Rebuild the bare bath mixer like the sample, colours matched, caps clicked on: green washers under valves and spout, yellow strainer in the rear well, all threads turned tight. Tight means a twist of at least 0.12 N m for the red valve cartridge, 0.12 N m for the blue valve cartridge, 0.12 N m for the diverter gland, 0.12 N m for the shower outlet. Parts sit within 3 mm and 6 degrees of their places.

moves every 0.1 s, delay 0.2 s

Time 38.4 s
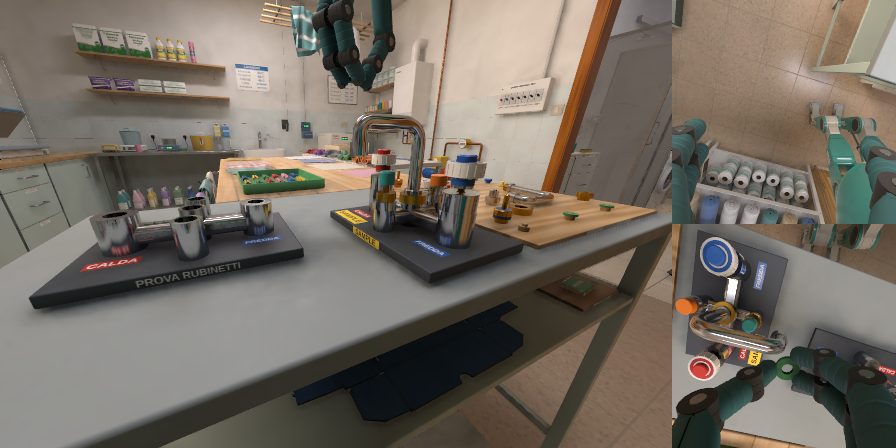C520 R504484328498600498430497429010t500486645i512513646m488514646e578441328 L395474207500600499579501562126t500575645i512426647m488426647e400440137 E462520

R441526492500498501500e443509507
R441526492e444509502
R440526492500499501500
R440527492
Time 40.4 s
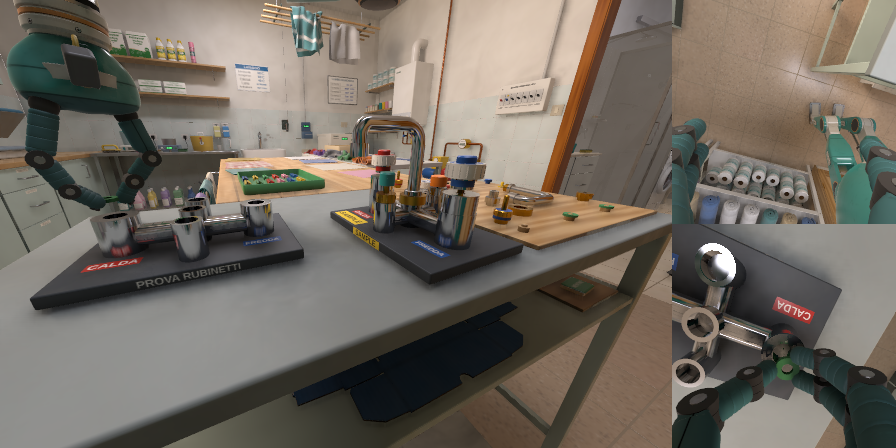C520 R435516318496600496434494425010t500486645i512513646m488514646e512457326 L395474207500600499579501562126t500575645i512426647m488426647e400440137 E462520

R500505500
hold
hold
hold
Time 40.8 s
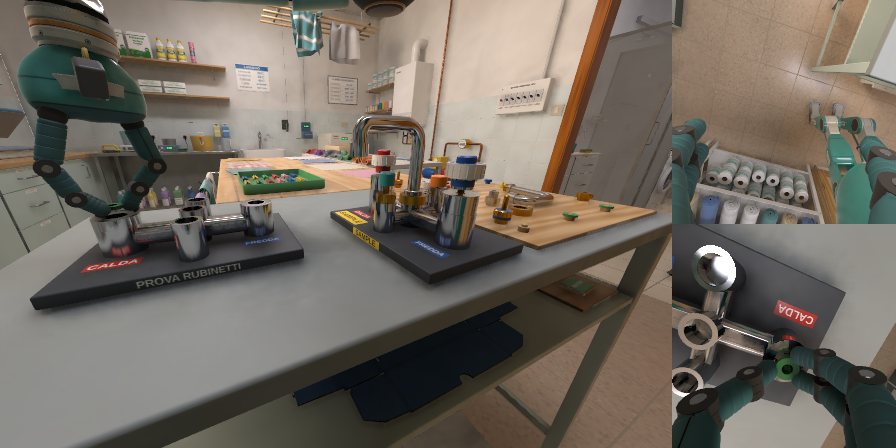C520 R436519318495600495434494425010t500486645i512513646m488514646e513458327 L395474207500600499579501562126t500575645i512426647m488426647e400440137 E462520

hold
Rt500503499i500497499m500497499
Rt500499500i500499500m500499500
Rt500499500i500502500m500502500
Rt500498500i500503500m500503500
Rt500497500i500504500m500504500
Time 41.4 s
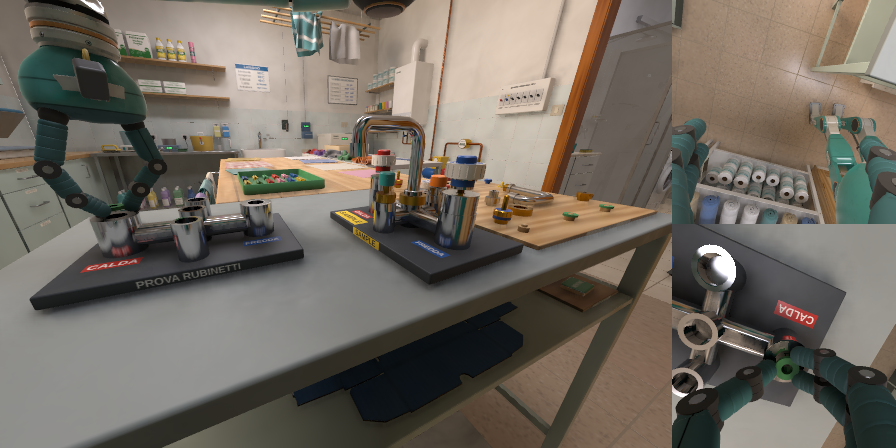C520 R436519318495600495434494425012t500485645i512514646m488514646e513458327 L395474207500600499579501562126t500575645i512426647m488426647e400440137 E462520

Rt500497500m500504500
Rt500497500i500503500
Rt500498500
R502495500t500498500i500502500
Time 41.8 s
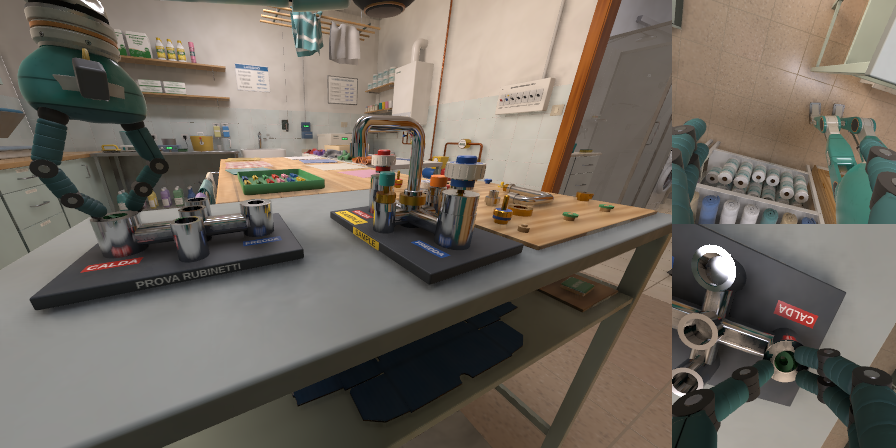C520 R436519318495600495434494425017t500483645i512517646m488517646e513458327 L395474207500600499579501562126t500575645i512426647m488426647e400440137 E462520

R504486501502500498500
R513479503503500497500
R527476505
R540475508
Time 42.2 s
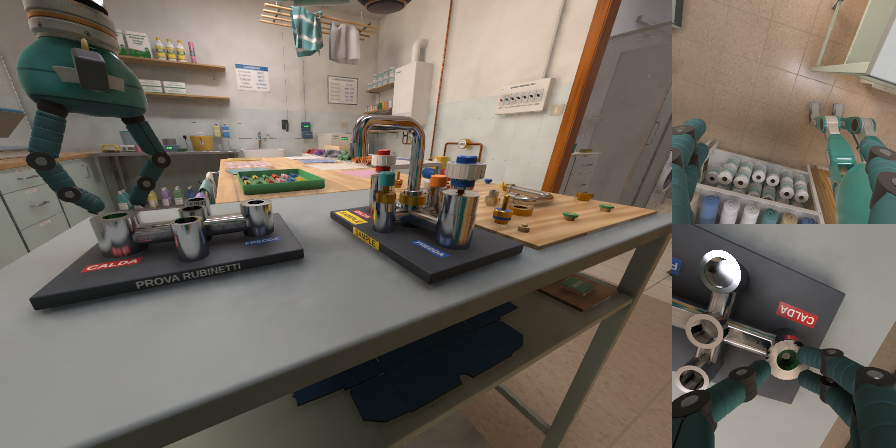C520 R437516318496600497434495425023t500480645i512520646m488519646e513457327 L395474207500600499579501562126t500575645i512426647m488426647e400440137 E462520

R550475510
R554475511
R555475511500501500500
R555476511
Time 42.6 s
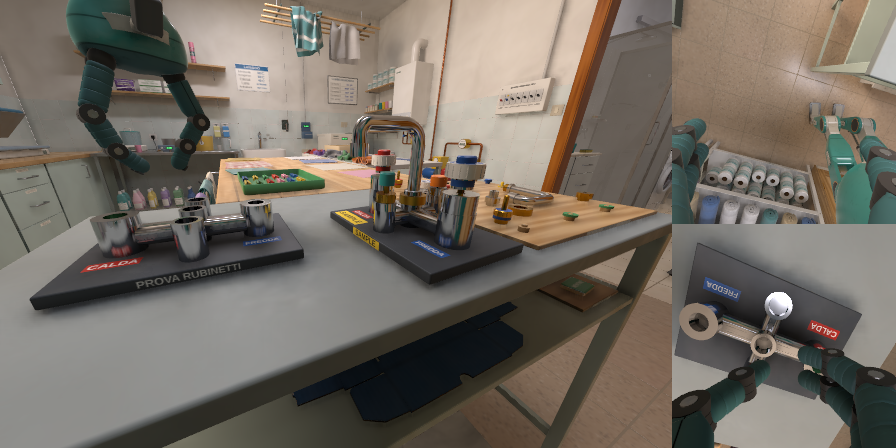C520 R453505321498600498434497425023t500480645i512520646m488519646e528450332 L395474207500600499579501562126t500575645i512426647m488426647e400440137 E462520

R556476512e555487500
R556476512e554486495
R556475511
R555476511
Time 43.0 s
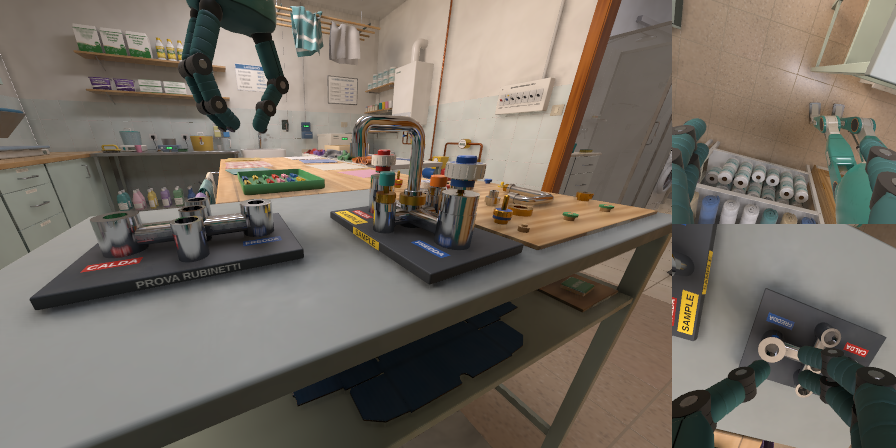C520 R477494326497600498433497426023t500480645i512520646m488519646e553445334 L395474207500600499579501562126t500575645i512426647m488426647e400440137 E462520

R556480512
R557483512500501499500
R559490512
R560497513
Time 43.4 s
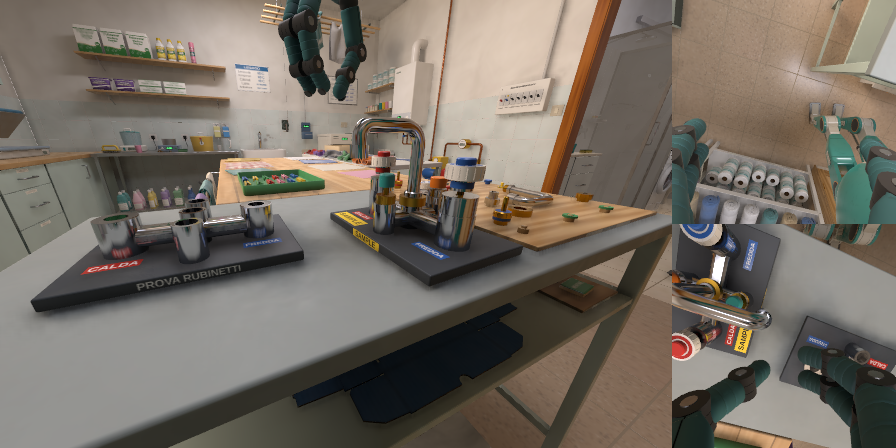C520 R502484331497600498433497426023t500479645i512520646m488519646e577442329 L395475207500600499579501562126t500575645i512426647m488426647e400440137 E462520

R560501513
R559507512
R557515512500501499500
R555523512e535504464
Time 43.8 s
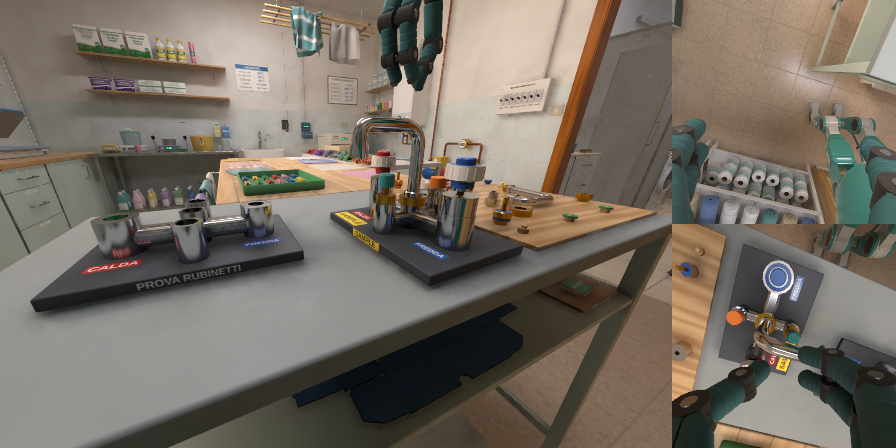C520 R528482337497600498433497426023t500479645i512520646m488519646e599442317 L395475207500600499579501562126t500575645i512426647m488426647e400440137 E462520

R554527512
R552529511
R552530511
R553531511
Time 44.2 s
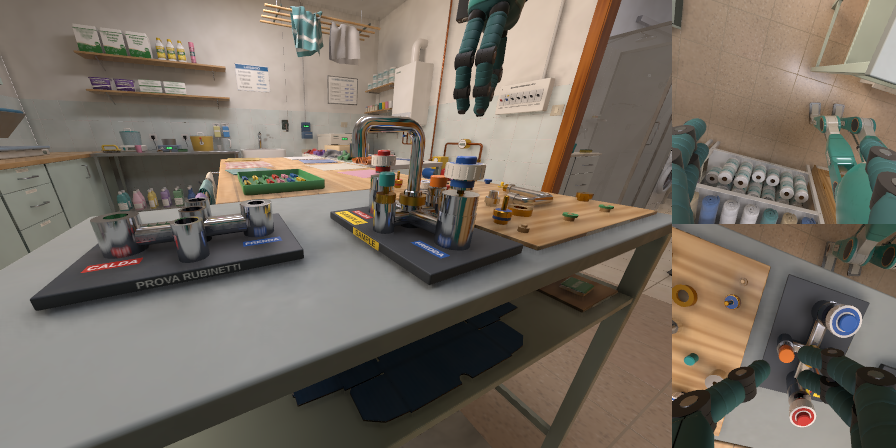C520 R553491342497600498432496427023t500479645i512520646m488519646e615443301 L395474207500600499579501562126t500575645i512426647m488426647e400440137 E462520

R552531511e513502476
R552531511501501499500e510503481
R552530511e507502485
R551530511e504501489
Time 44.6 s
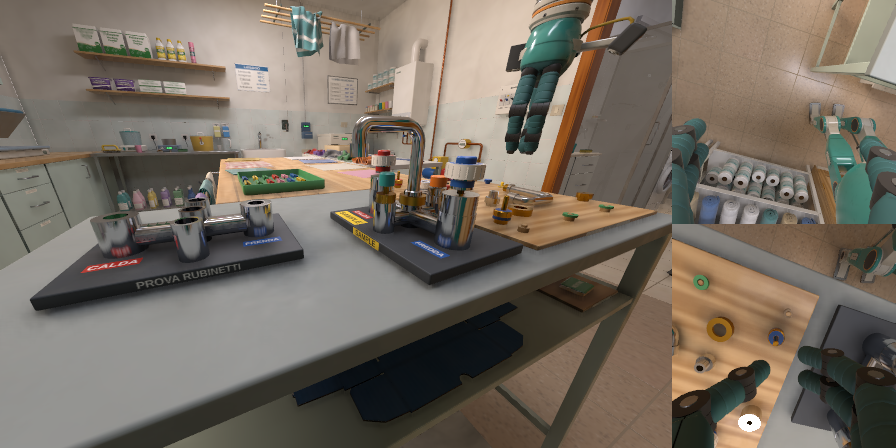C520 R576505347497600497432496427023t500479645i512520646m488519646e622443289 L395474207500600499579501562126t500575645i512426647m488426647e400440137 E462520

R548529510e503503494
R543525509
R534519507
R522513504
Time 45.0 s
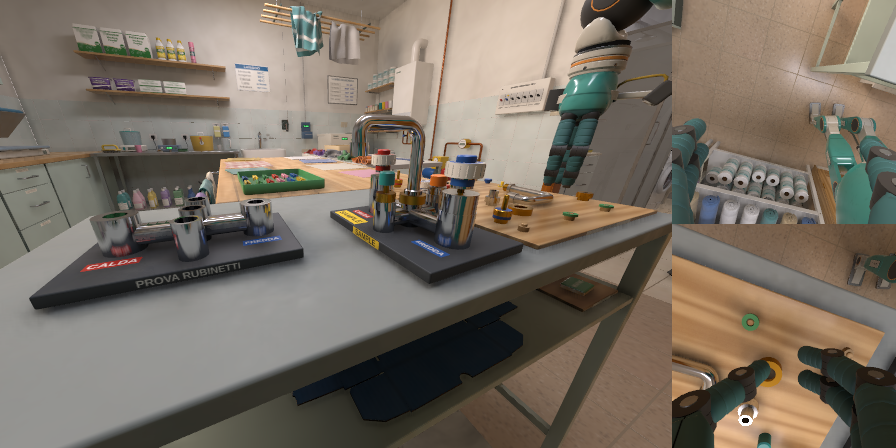C520 R595516351498600498431497427023t500479645i512520646m488519646e625444284 L395474207500600499579501562126t500575645i512426647m488426647e400440137 E462520

R509505502
hold
hold
R500500500
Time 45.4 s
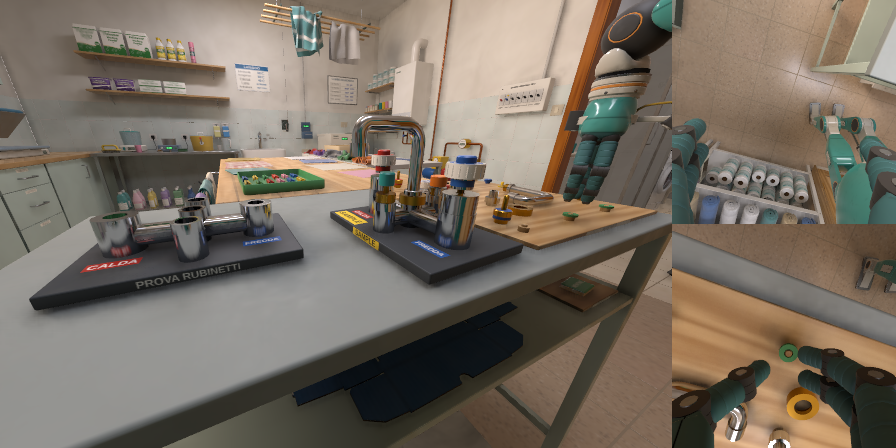C520 R608524353497600498431497427023t500479645i512520646m488519646e625444284 L395474207500600499579501562126t500575645i512426647m488426647e400440137 E462520

R500503499
R499509498
R498513498
R498516499
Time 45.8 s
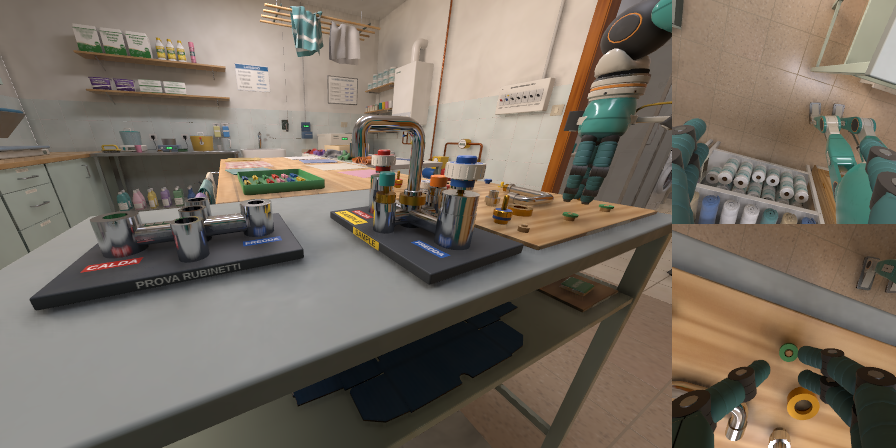C520 R608524353498600498431497427023t500479645i512520646m488519646e625444284 L395474207500600499579501562126t500575645i512426647m488426647e400440137 E462520

R499515499
R500511500
R500507500
hold
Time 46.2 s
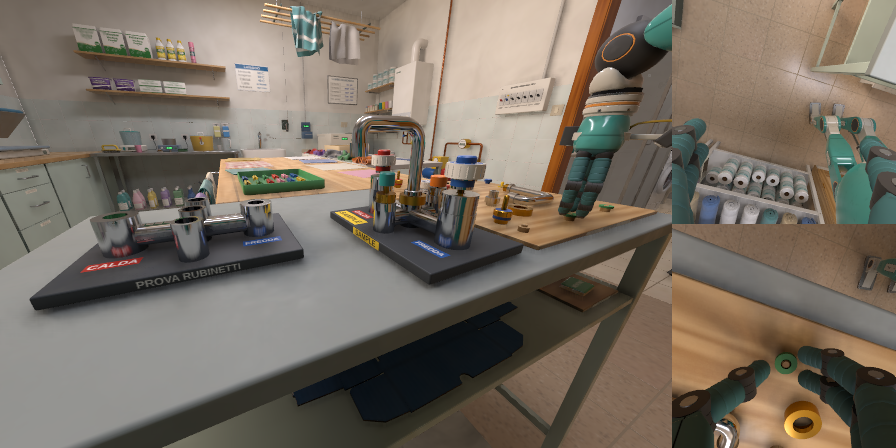C520 R607530352498600498431497427023t500479645i512520646m488519646e624444286 L395474207500600499579501562126t500575645i512426647m488426647e400440137 E462520

hold
hold
Rt500504500i500495500m500496500
hold
Rt500504500m500496500
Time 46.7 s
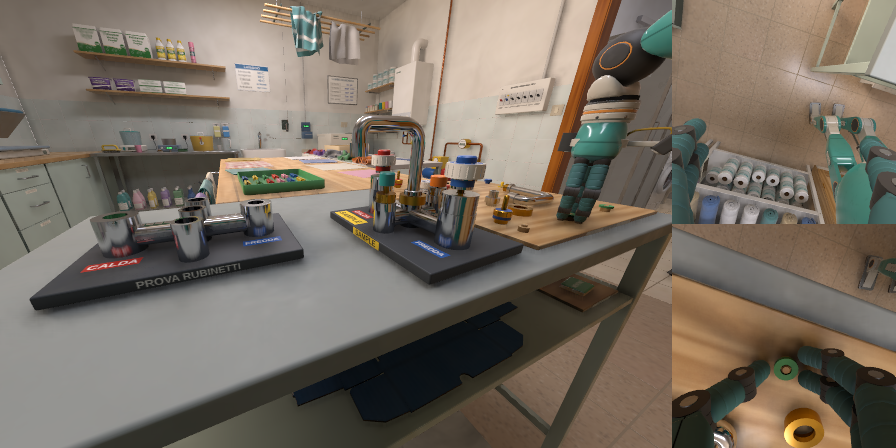C520 R607532352498600498431497427023t500480645i512520646m488519646e624444286 L395474207500600499579501562126t500575645i512426647m488426647e400440137 E462520

Rt500504500i500495500m500495500
Rt500504500i500495500
Rt500499500i500495500m500495500
Rt500501499i500499499m500499499
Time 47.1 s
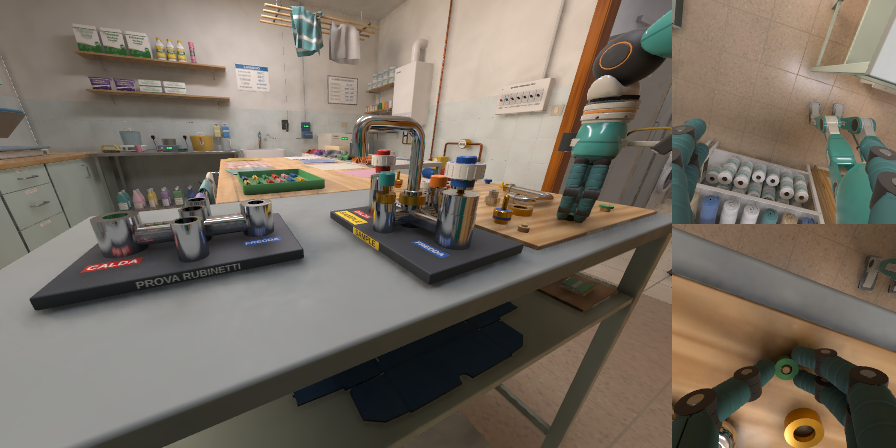C520 R607532352498600498431497427013t500484645i512514647m488515647e624444286 L395474207500600499579501562126t500575645i512426647m488426647e400440137 E462520

Rt500505498i500498498m500497498
Rt500510497i500496498m500496498
Rt500509497i500495498m500495498
R500496500m500494498
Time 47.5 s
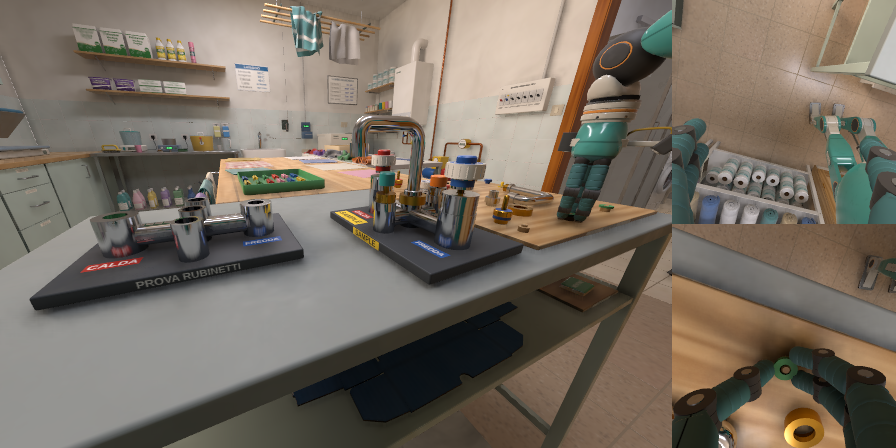C520 R607532352498600498431497427012t500484645i512513646m488513646e624444286 L395474207500600499579501562126t500575645i512426647m488426647e400440137 E462520

R500490500i500494498
R495482499e503501494
R487474498e503501493
R474468496
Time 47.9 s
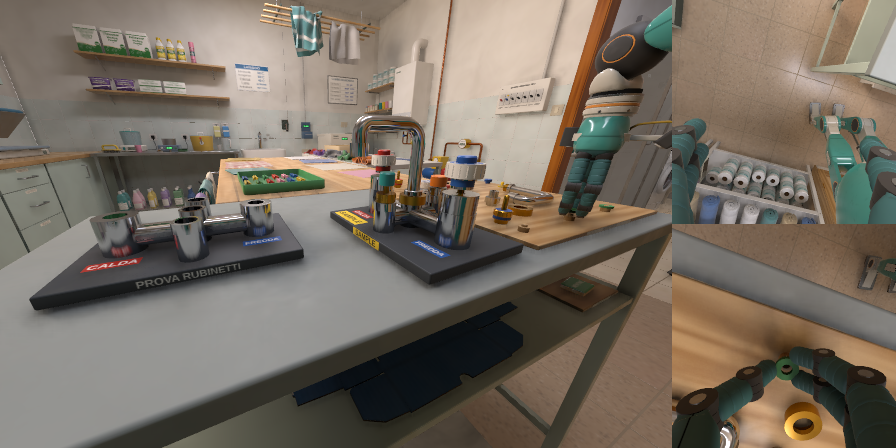C520 R607529352498600498431497427010t500486645i512513646m488514646e624444286 L395474207500600499579501562126t500575645i512426647m488426647e400440137 E462520

R459466494499501500500
R448466492
R445468492500501500500e495500512
R445469492500501501500e494502516
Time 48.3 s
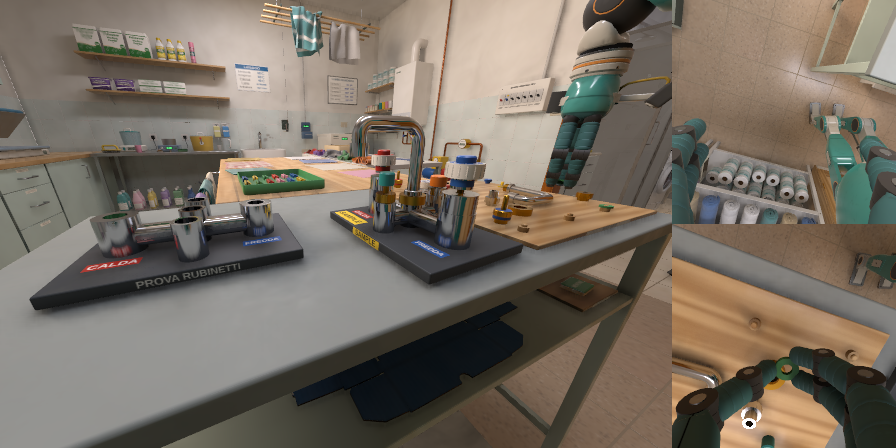C520 R593515350498600498431497428010t500486645i512513646m488514646e624443284 L395474207500600499579501562126t500575645i512426647m488426647e400440137 E462520

R445469492500501501500e490501522
R445469491e487500526
R445469491499501501500e483500530
R445469492499502501500e478500534
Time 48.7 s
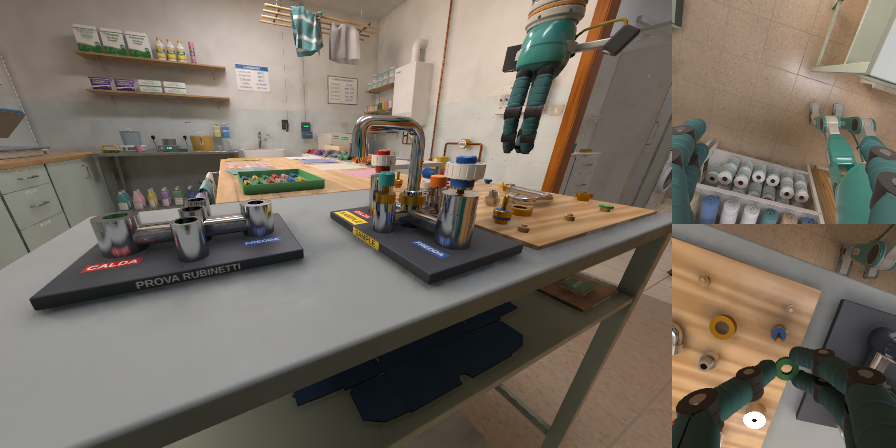C520 R569501347498600499430498429010t500486645i512513646m488513646e621443291 L395474207500600499579501562126t500575645i512426647m488426647e400440137 E462520

R445470492
R444473491
R442478491499501501500
R440486491
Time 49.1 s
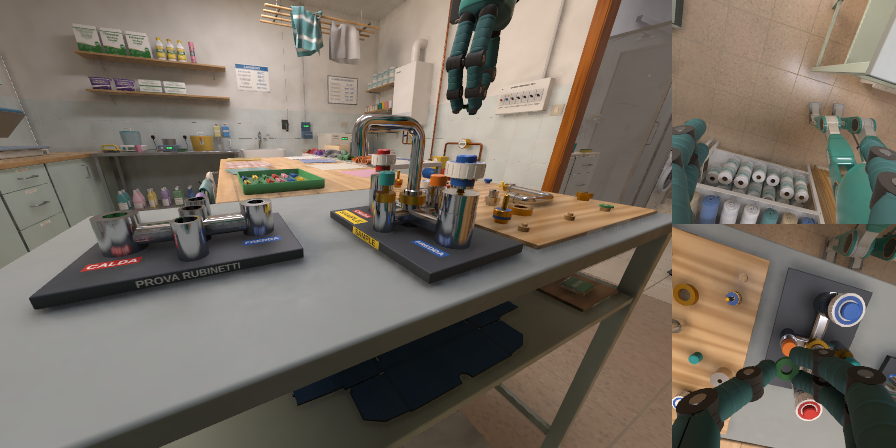C520 R545487343498600498429497430010t500486645i512513646m488513646e612443305 L395474207500600499579501562126t500575645i512426647m488426647e400440137 E462520

R438493491500502500500e453497534
R438502491e450497530
R438509491500501501500e450498525
R440517491e450504522
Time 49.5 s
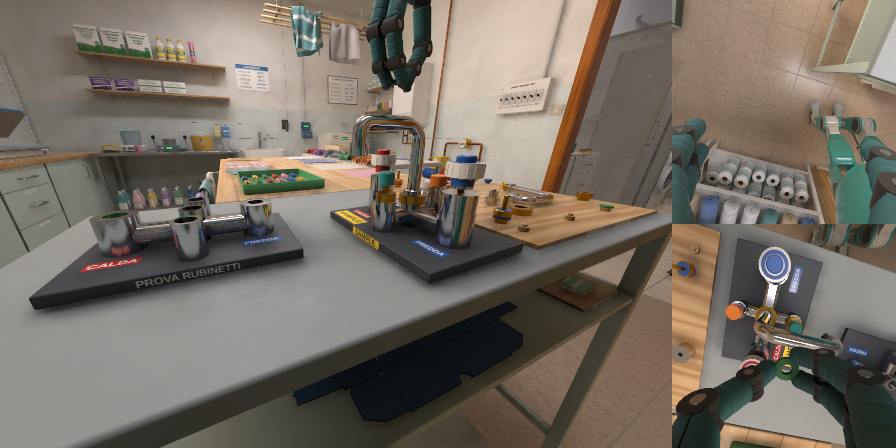C520 R522482340498600498427497431010t500486645i512513646m488513646e593442322 L395474207500600499579501562126t500575645i512426647m488426647e400440137 E462520

R443524491500501501500e451507518
R445530492
R445530492500501501500
R445530492500502501500
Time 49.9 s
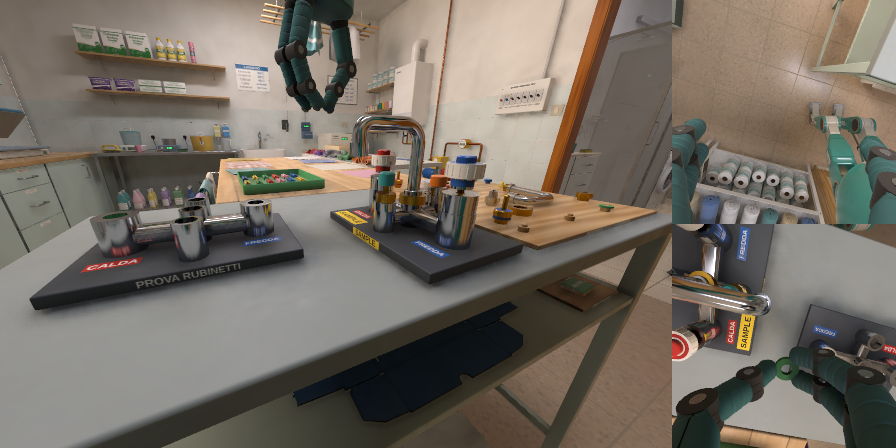C520 R493491335498600498426497433010t500486645i512513646m488513646e571443332 L395474207500600499579501562126t500575645i512426647m488426647e400439137 E462520

R445531492
R448530492500501500500
R452527493
R460523494500501501500
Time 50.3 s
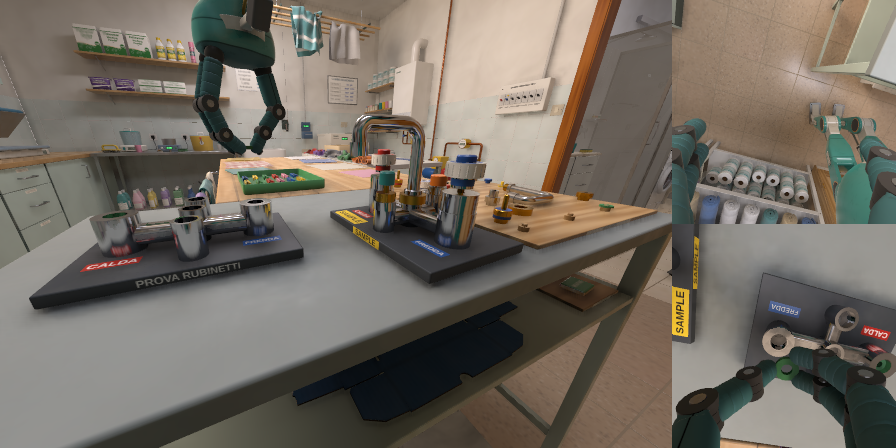C520 R469504332498600498425497434010t500486645i512513646m488513646e547449335 L395474207500600499579501562126t500575645i512426647m488426647e400440137 E462520

R470518495
R481511497
R492504499
hold
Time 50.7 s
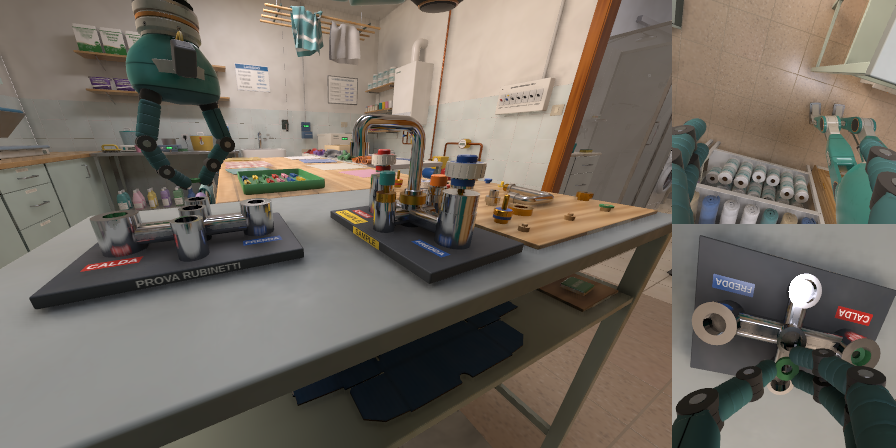C520 R453513329498600498424497435010t500486645i512513646m488513646e530455333 L395474207500600499579501562126t500575645i512426647m488426647e400440137 E462520

hold
hold
R500500500
R502502497501500500500
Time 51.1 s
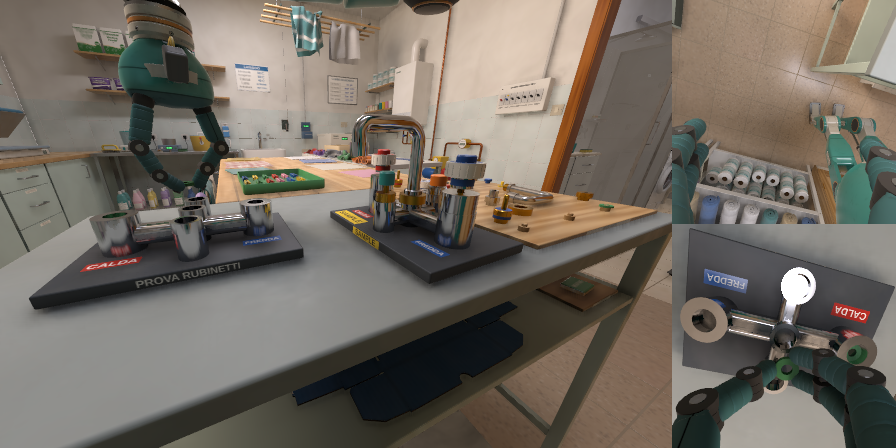C520 R452514329497600498424497435010t500486645i512513646m488513646e528455333 L395474207500600499579501562126t500575645i512426647m488426647e400440137 E462520

R506506492
R508509491501500501500
R506510494
R503509497
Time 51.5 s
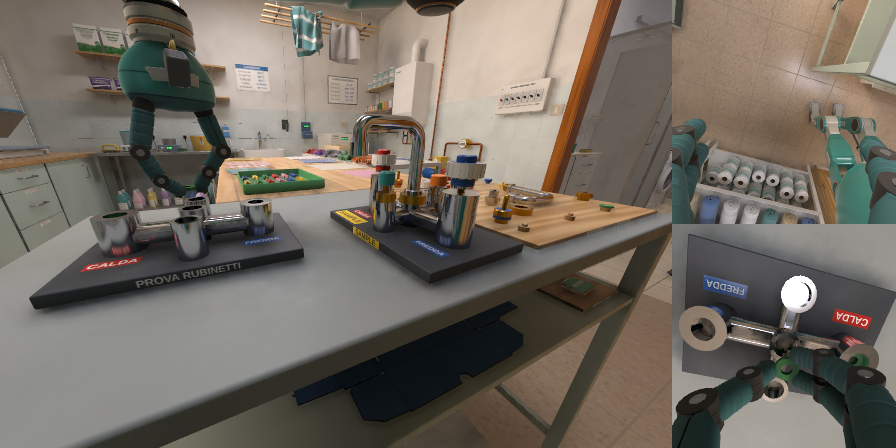C520 R453515327497600499424497435010t500486645i512513646m488513646e529456333 L395474207500600499579501562126t500575645i512426647m488426647e400440137 E462520

R500506499
R500503500
R500501500
hold
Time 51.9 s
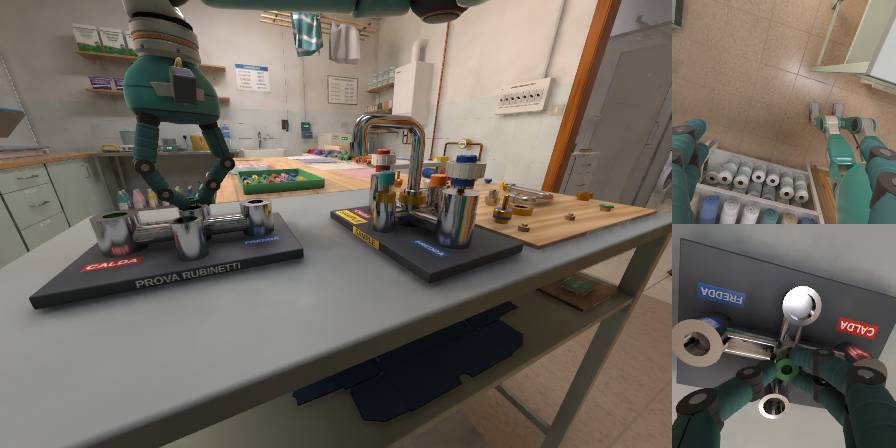C520 R454519326496600499424497435010t500486645i512513646m488513646e531457334 L395474207500600499579501562126t500575645i512426647m488426647e400440137 E462520

hold
Rt500504499i500497499m500497499
Rt500501500i500500501m500499500
Rt500499500i500502500m500502500
Rt500497500i500503500m500503500
R500501500t500496500i500505500m500504500
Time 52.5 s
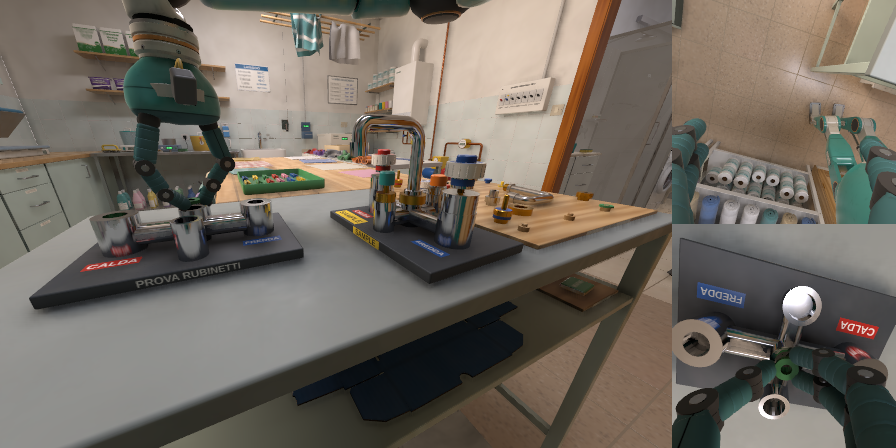C520 R454519326497600499424497435011t500485645i512513646m488514646e531457334 L395474207500600499579501562126t500575645i512426647m488426647e400440137 E462520

Rm500504500
Ri500504500
Rt500499499i500504500
hold
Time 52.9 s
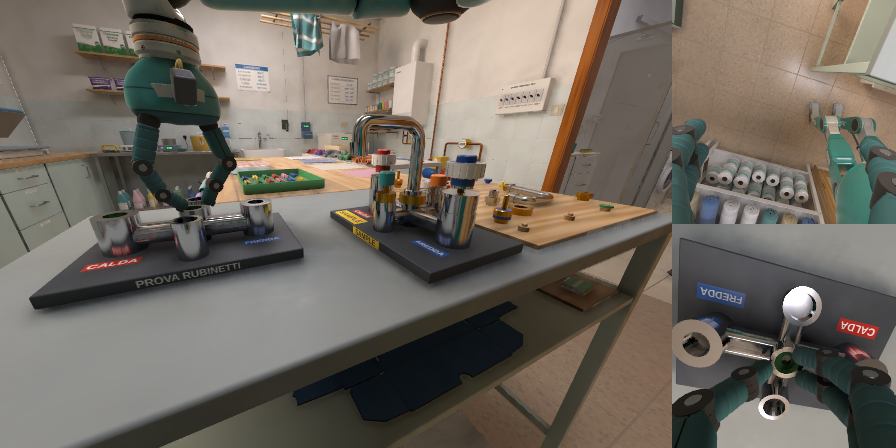C520 R454519326497600499424497435019t500481645i512516646m488517646e531457334 L395474207500600499579501562126t500575645i512426647m488426647e400440137 E462520

hold
R501495500
R504485501499500499500t500499501
R514476503i500500501m500501500
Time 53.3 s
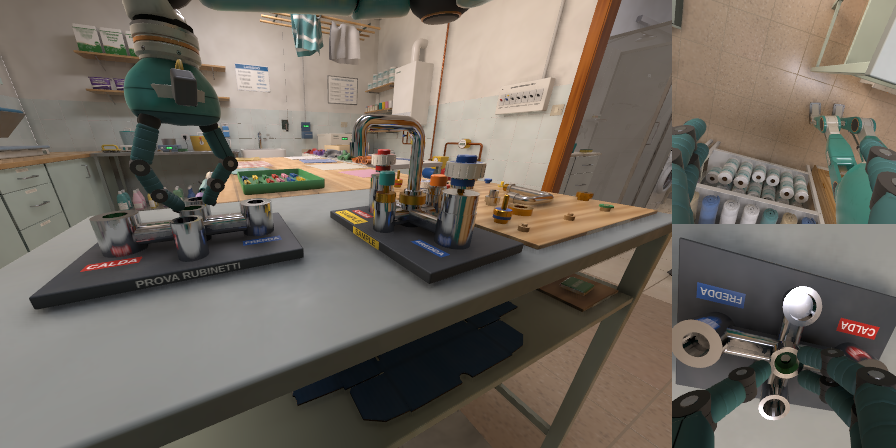C520 R454519326497600499424497435022t500480645i512519646m488519646e531457334 L395474207500600499579501562126t500575645i512426647m488426647e400440137 E462520

R527472506e527483503
R541470509e539480503
R551469511500499500500
R555469512
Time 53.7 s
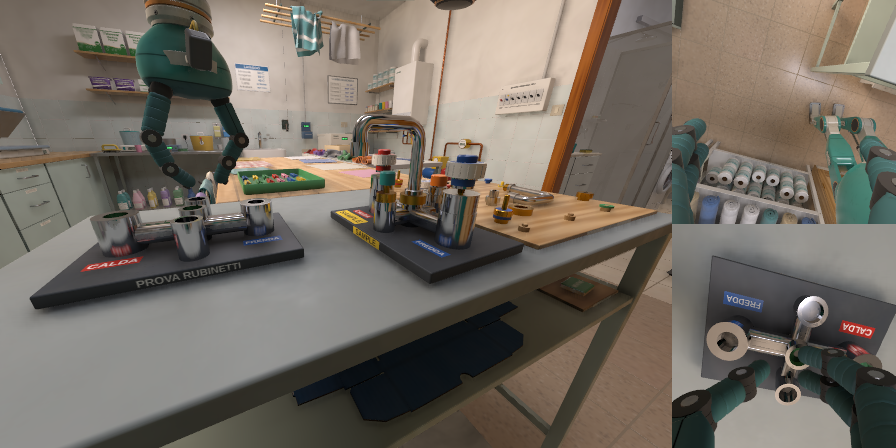C520 R461510327497600499424497435024t500479645i512520647m488520646e537453335 L395474207500600499579501562126t500575645i512426647m488426647e400440137 E462520

R556470513500499499500
R556469513500498499500
R556469512
R557471512499499499500
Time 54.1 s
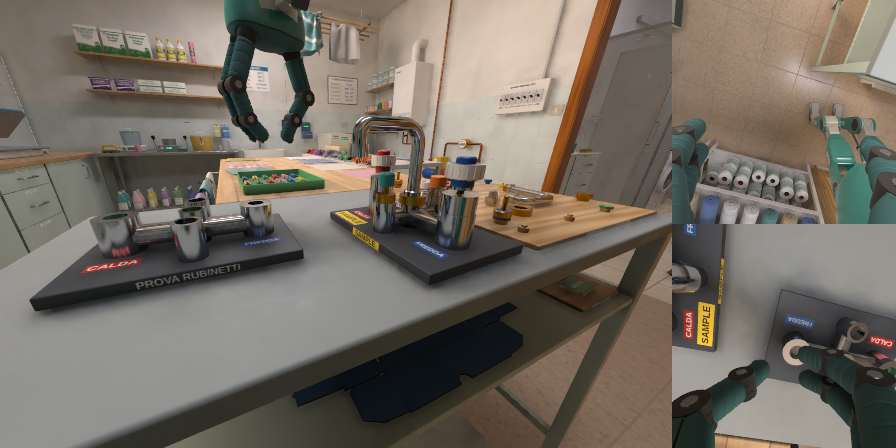C520 R484497332497600499425497434024t500479646i512520647m488520646e560446334 L395475207500600499579501562126t500575645i512426647m488426647e400440137 E462520

R559475513
R561483514500499499500
R562493514500498499500
R563501514
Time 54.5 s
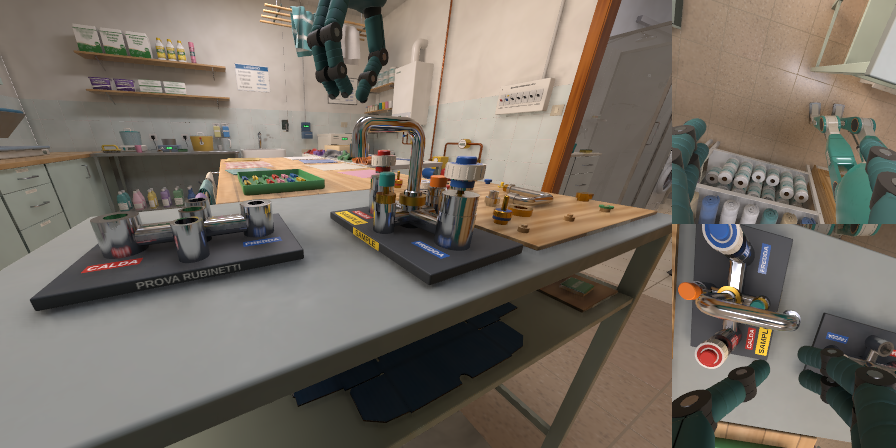C520 R509484338497600498426497433024t500479646i512520647m488520646e583443327 L395474207500600499579501562126t500575645i512426647m488426647e400440137 E462520

R563507514500499500500
R562513514
R561519514501499499500
R560522514501498499500e528502466
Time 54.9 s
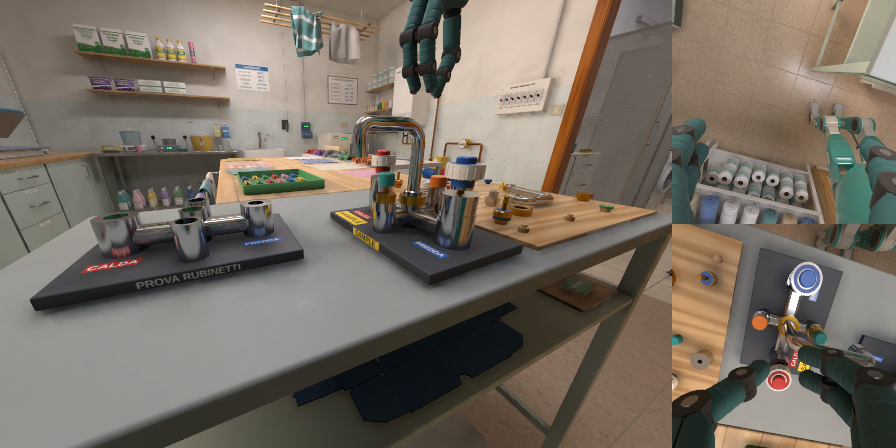C520 R537484344497600498428496431024t500479646i512520647m488520646e604443313 L395474207500600499579501562126t500575645i512426647m488426647e400440137 E462520

R559524513e523504469
R559524514500499499500e518502473
R559524514500499499500e514499476
R559524513e511499479
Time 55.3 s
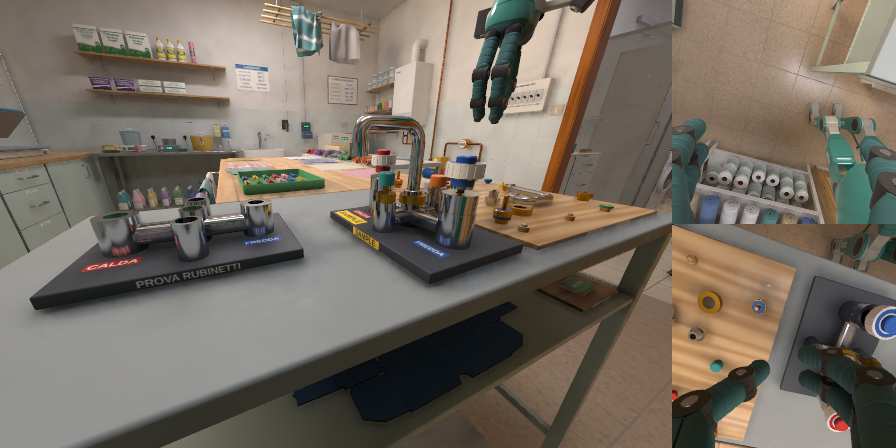C520 R563493350497600498429496430024t500479646i512520647m488520646e617443298 L395474207500600499579501562126t500575645i512426647m488426647e400440137 E462520

R559524513501499499500e508501484
R559524514501498499500e505501489
R559524514e503502495
R559524513500499500500e501503500
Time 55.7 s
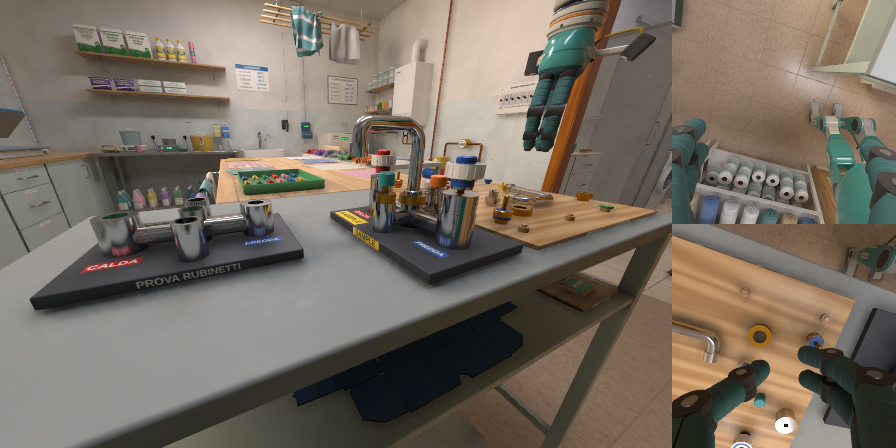C520 R589504355497600498430497429024t500479646i512520647m488520646e622443289 L395474207500600499579501562126t500575645i512426647m488426647e400440137 E462520

R559524513500498500500e499504506
R558524513e496505512
R555522513501499499500e494506516
R548520511501499499500
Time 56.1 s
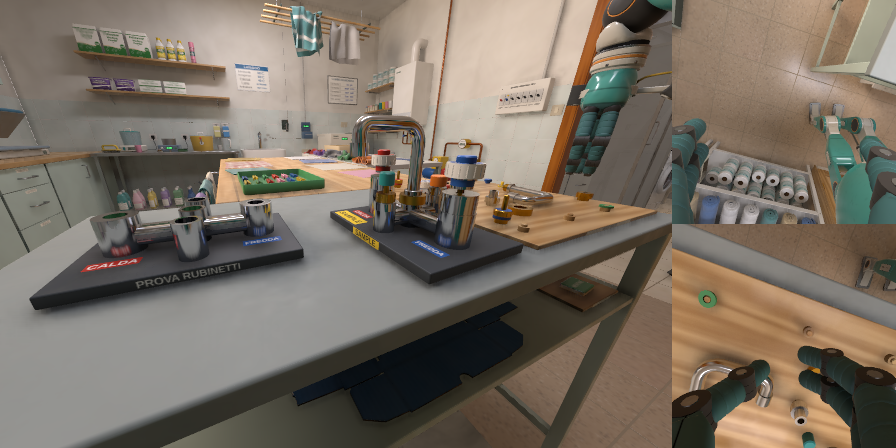C520 R616514361497600497431496427024t500479646i512520647m488520646e623444289 L395474207500600499579501562126t500575645i512426647m488426647e400440137 E462520

R538516509
R525510506500499499500
R510504503
hold
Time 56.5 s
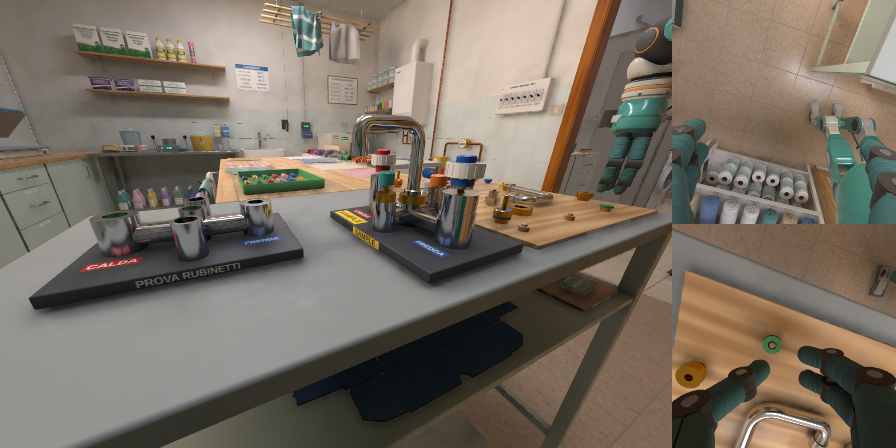C520 R637523366497600498432496427024t500479646i512520647m488520646e619447297 L395474207500600499579501562126t500575645i512426647m488426647e400440137 E462520

R500500500
hold
R500503500
R498508500
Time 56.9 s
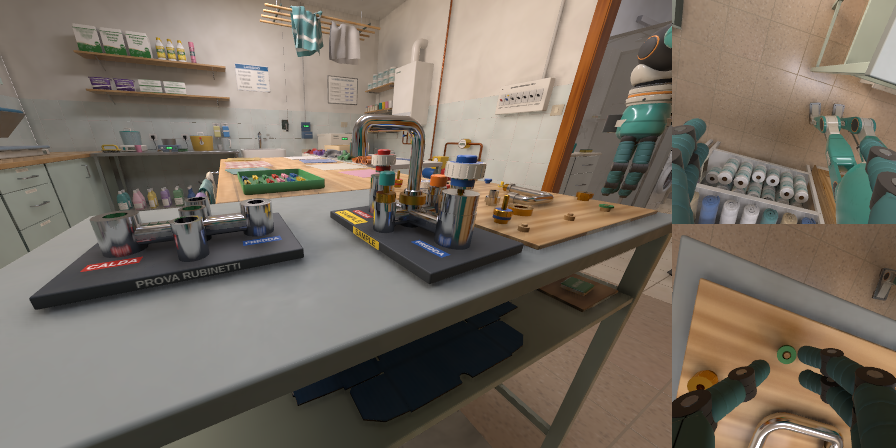C520 R639524367498600498433497426024t500479646i512520647m488520646e618447299 L395474207500600499579501562126t500575645i512426647m488426647e400440137 E462520

R498512500
R499515500
R499514500
R500510500
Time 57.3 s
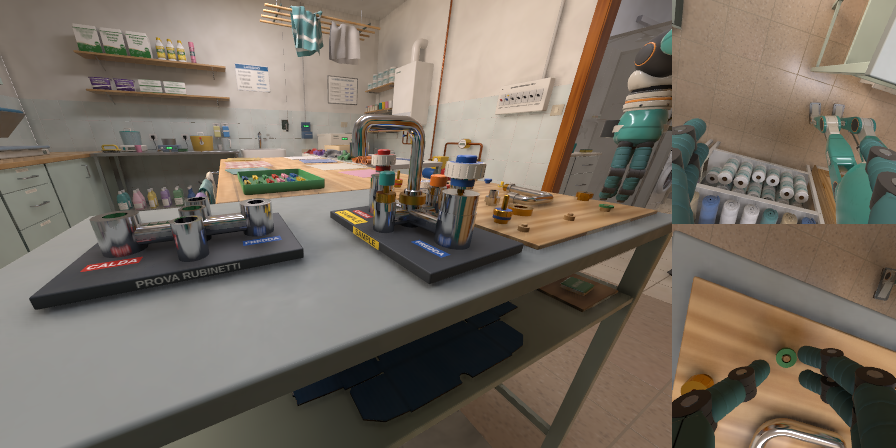C520 R639527367498600498433497426024t500479646i512520647m488520646e618448300 L395474207500600499579501562126t500575645i512426647m488426647e400440137 E462520

R500506500
hold
hold
hold
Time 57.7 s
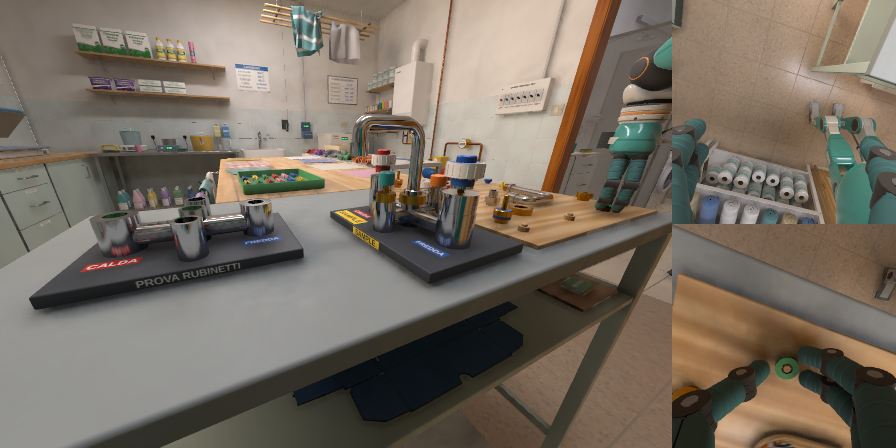C520 R639532367498600498433497426024t500479646i512520647m488520646e617448302 L395474207500600499579501562126t500575645i512426647m488426647e400440137 E462520

Rt500505500i500494500m500495500
hold
Rt500505500i500494500m500495500
Rt500505500i500494500m500495500
Rt500505500i500494500m500495500
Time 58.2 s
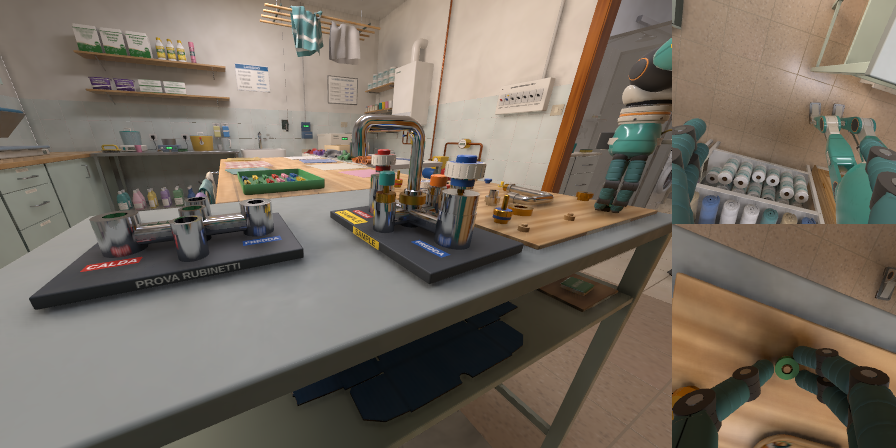C520 R639532367498600498433497426015t500483646i512515647m488516647e617448302 L395474207500600499579501562126t500575645i512426647m488426647e400440137 E462520

Rt500501499i500498499m500499499
Rt500504498i500496498m500497499
R500501500t500508496i500494497m500495498
Rt500510496i500493497m500494498
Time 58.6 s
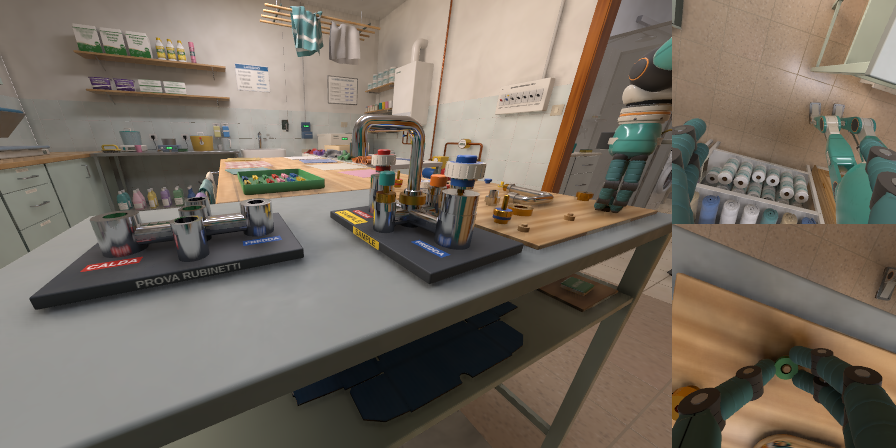C520 R639532367498600498433497426012t500485646i512513648m488514647e617448301 L395474207500600499579501562126t500575645i512426647m488426647e400440137 E462520

hold
R500496500m500494498
R500490500
R494483499
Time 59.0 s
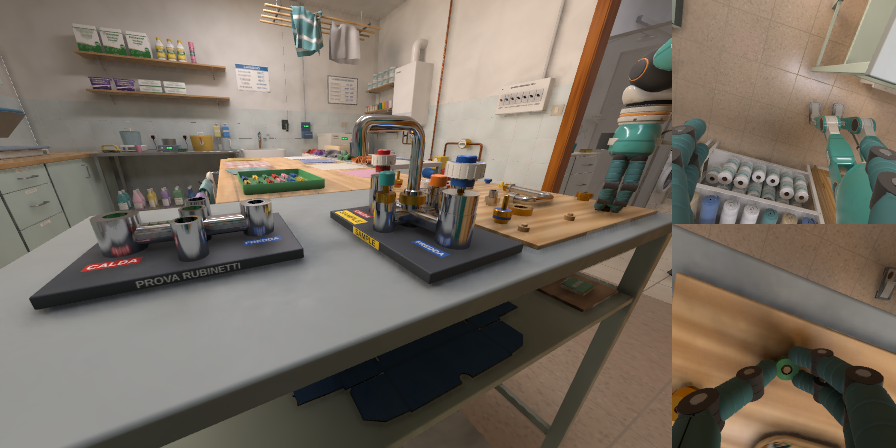C520 R639532367498600498433497426010t500486645i512512647m488514647e617448302 L395474207500600499579501562126t500575645i512426647m488426647e400440137 E462520

R485476497
R472472494e511495479
R456473492e511495478
R446475491e508495481
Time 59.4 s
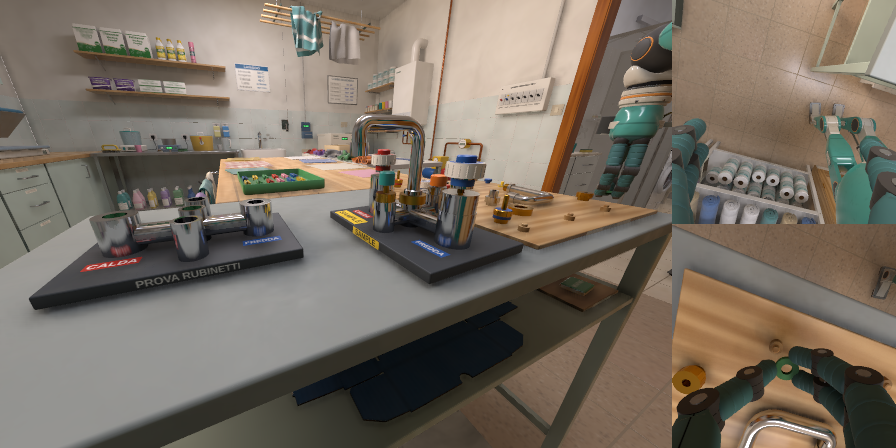C520 R634523366498600498433497426010t500486645i512512647m488514647e619446298 L395474207500600499579501562126t500575645i512426647m488426647e400440137 E462520

R442477490
R441479489
R441479489500500501500
R442479490
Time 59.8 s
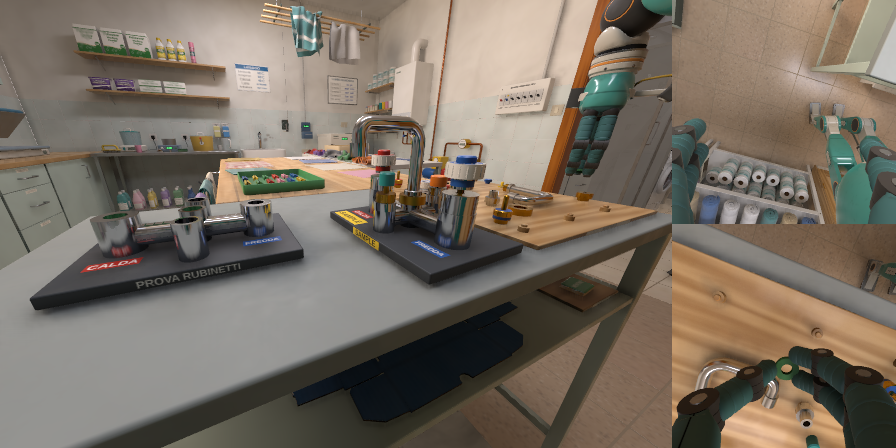C520 R611512362499600498433498426010t500486645i512512647m488514647e622444290 L395474207500600499579501562126t500575645i512426647m488426647e400440137 E462520

R442479490e496501510
R441479490e494503515
R441479490e490501519
R442480489e486500523
